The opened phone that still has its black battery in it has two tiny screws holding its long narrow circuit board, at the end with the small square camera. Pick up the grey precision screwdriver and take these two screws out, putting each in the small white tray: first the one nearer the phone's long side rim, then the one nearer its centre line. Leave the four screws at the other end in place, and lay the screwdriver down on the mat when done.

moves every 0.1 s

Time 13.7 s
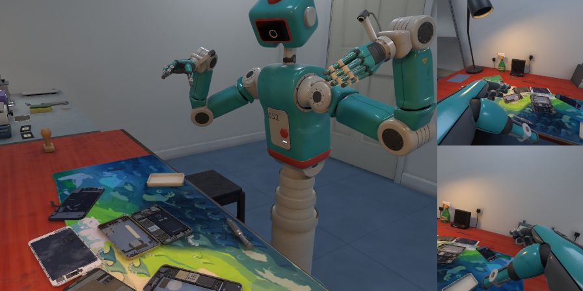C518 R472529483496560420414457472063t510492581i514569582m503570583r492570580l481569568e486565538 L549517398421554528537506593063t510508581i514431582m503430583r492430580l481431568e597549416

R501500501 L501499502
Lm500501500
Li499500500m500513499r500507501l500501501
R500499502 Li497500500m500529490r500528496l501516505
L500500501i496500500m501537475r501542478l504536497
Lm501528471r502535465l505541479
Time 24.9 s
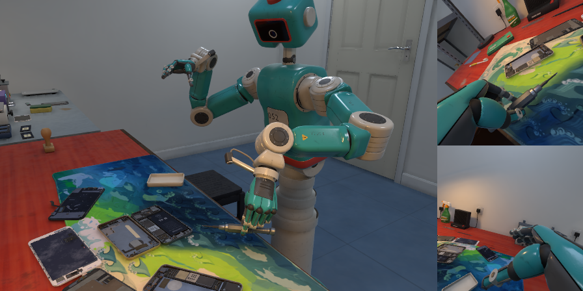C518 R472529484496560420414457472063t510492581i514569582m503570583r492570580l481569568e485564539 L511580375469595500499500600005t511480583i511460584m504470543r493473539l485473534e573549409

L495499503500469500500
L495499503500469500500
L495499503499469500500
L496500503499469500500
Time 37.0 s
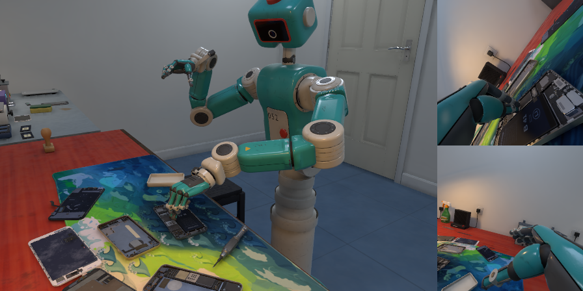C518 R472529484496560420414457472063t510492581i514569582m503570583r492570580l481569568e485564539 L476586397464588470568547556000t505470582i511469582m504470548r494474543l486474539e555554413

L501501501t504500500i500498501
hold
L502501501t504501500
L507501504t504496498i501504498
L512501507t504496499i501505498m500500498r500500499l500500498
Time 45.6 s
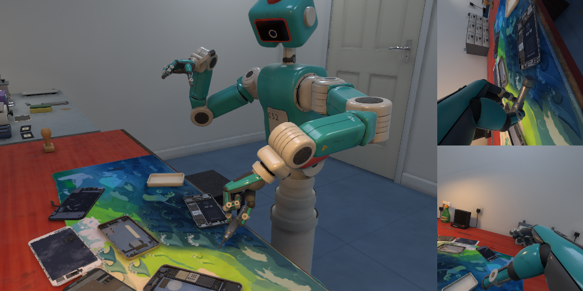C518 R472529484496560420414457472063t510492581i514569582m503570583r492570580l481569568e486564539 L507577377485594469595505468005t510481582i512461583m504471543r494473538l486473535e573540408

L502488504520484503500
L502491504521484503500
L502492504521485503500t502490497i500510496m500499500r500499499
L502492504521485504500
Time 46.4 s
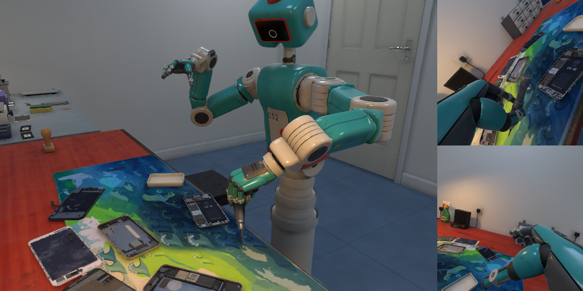C518 R472529484496560420414457472063t510492581i514569582m503570583r492570580l481569568e486564539 L508570381478595521596518522006t511481582i510461583m504470543r494472538l486473535e575540408

L503493505521484503500
L503493505521484503500
L503493505521484503500
L503494505521485503500
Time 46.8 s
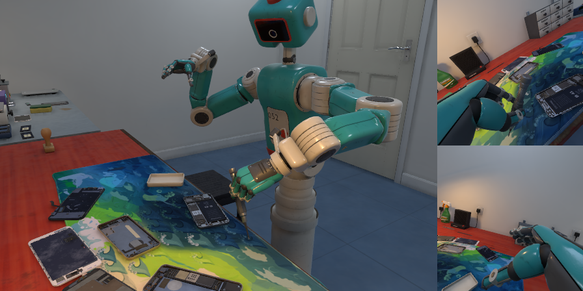C518 R472529484496560420414457472063t510492581i514569582m503570583r492570580l481569568e486564539 L508568383467584543587510548006t511481582i510461583m504470543r494472538l486473535e578540409

L503494505521484504500
L503496505521485504500t501491498
L503500503520487508500
L502505501518488514500
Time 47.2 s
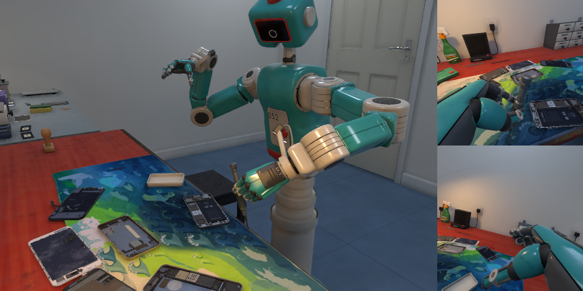C518 R472529484496560420414457472063t510492581i514569582m503570583r492570580l481569568e486564539 L509567384449564557575501566006t511481582i510461583m504470543r494472538l486473535e582541409

L502508500517489516500
L503509499516490516500
L502505499510493510500t500490497
hold
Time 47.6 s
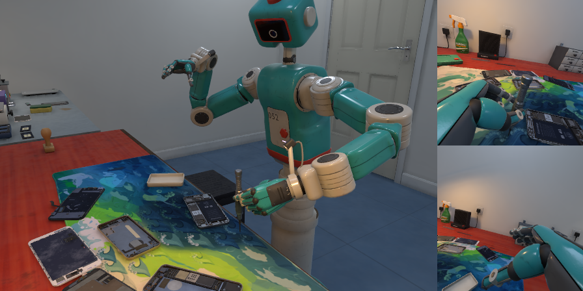C518 R472529483496560420414457472063t510492581i514569582m503570583r492570580l481569568e486564539 L509569383432543560566500575006t511481582i510461583m504470543r494472538l486473535e585544410

L500499502
hold
hold
L501501501501501500500
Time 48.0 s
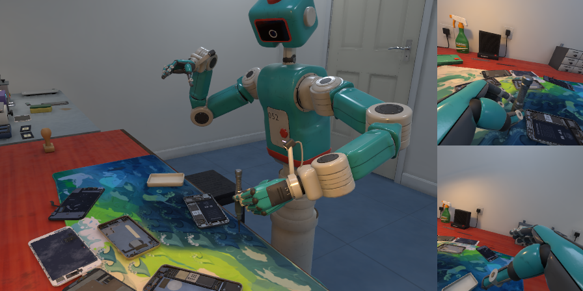C518 R472529484496560420414457472063t510492581i514569582m503570583r492570580l481569568e486564539 L509569383432543560566500575006t510481582i510461583m504470543r494472538l486473535e585544410

L501504501
L501505502
L501504502
L501502502495500495500
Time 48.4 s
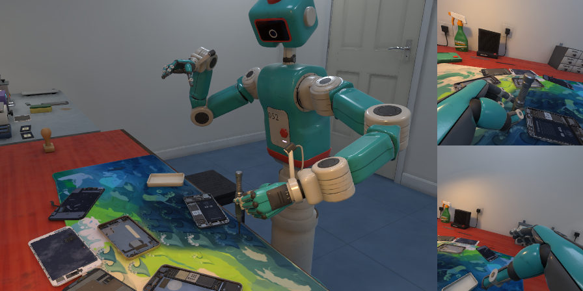C518 R472529484496560420414457472063t510492581i514569582m503570583r492570580l481569568e486564539 L509571384433543560567500574006t512481582i510461583m504470543r494472538l486473535e584545410

L500500502490500489500
L499498502488500487500t498491497
L499498502488500487500
L500498502488500487500
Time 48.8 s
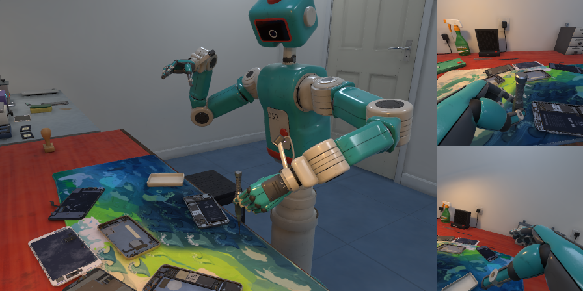C518 R472529484496560420414457472063t510492581i514569582m503570583r492570580l481569568e486565539 L509571384443564551567500574006t511482582i510461583m504470543r494472538l486473535e585542410

L500498502488500487500
L500498502488500487500
L499498502488500487500
L499498502488500487500
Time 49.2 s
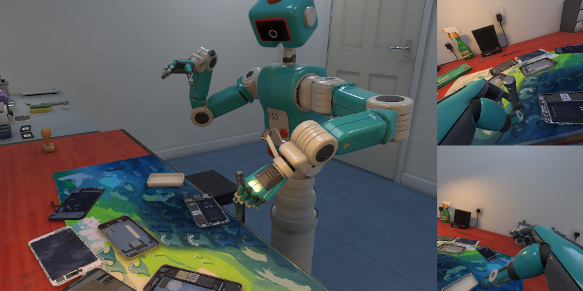C518 R472529484496560420414457472063t510492581i514569582m503570583r492570580l481569568e486565539 L509571384457581539567500574006t510482582i510462583m504470543r494472538l486473535e584540410

L499498502488500487500
L500499503488500487500
L500499503488500487500
L499499503488500487500
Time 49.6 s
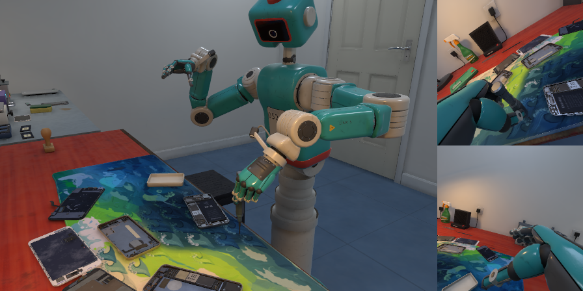C518 R472529484496560420414457472063t510492581i514569582m503570583r492570580l481569568e486564539 L509571384473593524567500574006t510482582i510462583m504470543r494472538l486473535e581538409

L499499502488500487500
L499499502488500487500
L499499502489500488500
L499499502493500492500
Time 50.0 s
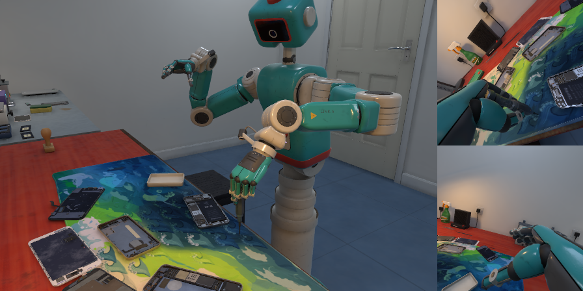C518 R472529484496560420414457472063t510492581i514569582m503570583r492570580l481569568e486564539 L509571384491599508567500574006t510482582i510462583m504470543r494472538l486473535e577537408

L500498502
L501495501
L501492501
L501488501
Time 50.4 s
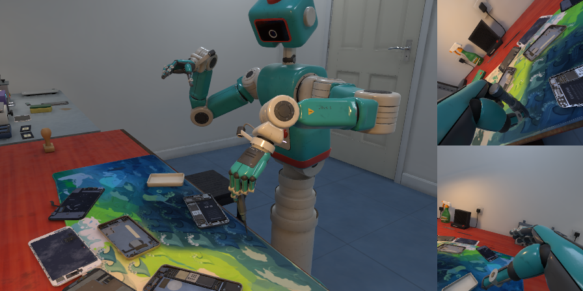C518 R472529484496560420414457472063t510492581i514569582m503570583r492570580l481569568e486564539 L509569384492599507567500574006t509482582i510461583m504470543r494472538l486473535e576536408

L501487502
L501491502
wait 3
L501499501
Lt502490497i502508497
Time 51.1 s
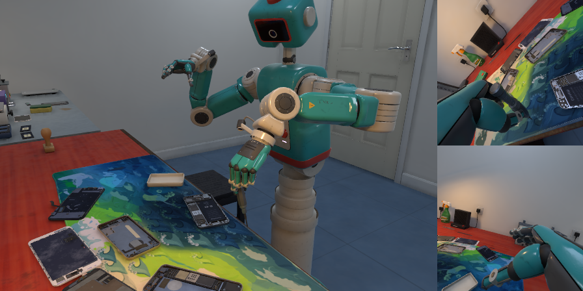C518 R472529484496560420414457472063t510492581i514569582m503570583r492570580l481569568e486564539 L509566384492599507567500574006t509482582i510461583m504470543r494472538l486473535e576535408

hold
hold
L491499504503507502500
L482498508506515504500
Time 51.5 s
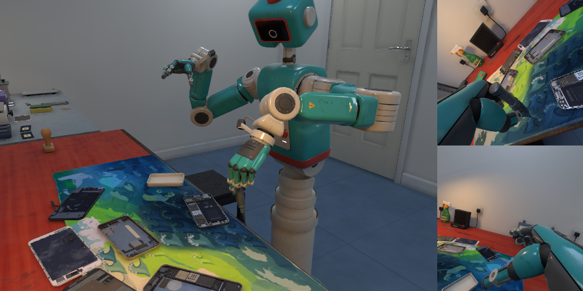C518 R472529484496560420414457472063t510492581i514569582m503570583r492570580l481569568e486564539 L507566384491599509569499572005t509481581i512461583m504470543r494472538l486473535e575535408

L478498510507518505500
L479498510507518505500
L479498510507518505500
L479499510507518504500
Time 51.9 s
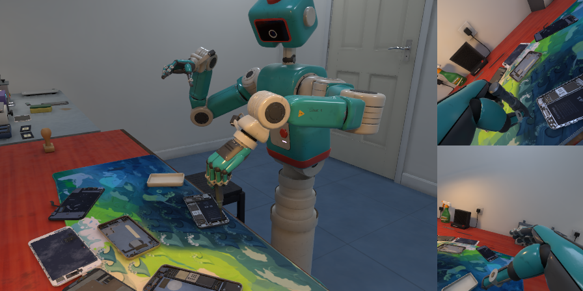C518 R472529484496560420414457472063t510492581i514569582m503570583r492570580l481569568e486564539 L498565388489597522586498551005t509481581i512461583m504470543r494472538l486473535e568536408

L479500509507518504500
L481501509507517505500
L487505507504512504500t503490498
L494508505502506502500
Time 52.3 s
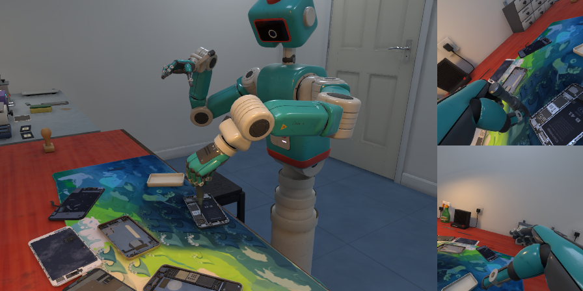C518 R472529484496560420414457472063t510492581i514569582m503570583r492570580l481569568e486564539 L490566391490594534595500530005t510481582i512461583m504470543r494472538l486473535e557538410

L499505503
hold
hold
L501500501
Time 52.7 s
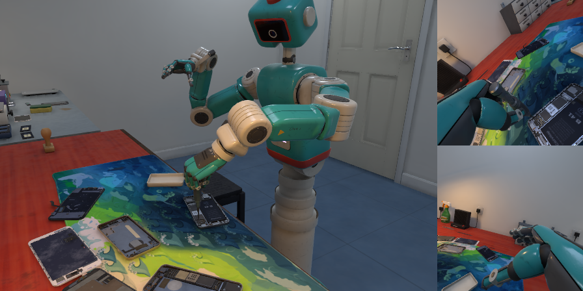C518 R472529484496560420414457472063t510492581i514569582m503570583r492570580l481569568e486564539 L489568392490593535596500529005t511480582i512460583m504470543r494472538l486473535e557539410

hold
hold
hold
L502500502498500500500
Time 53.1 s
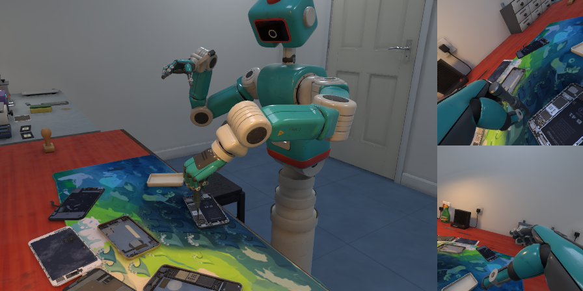C518 R472529484496560420414457472063t510492581i514569582m503570583r492570580l481569568e486564539 L489568392490593534596500529005t511480582i512460583m504470543r494472538l486473535e556539410

L503501503497501501500
L504501503497501501500
L504501502497500501500
hold
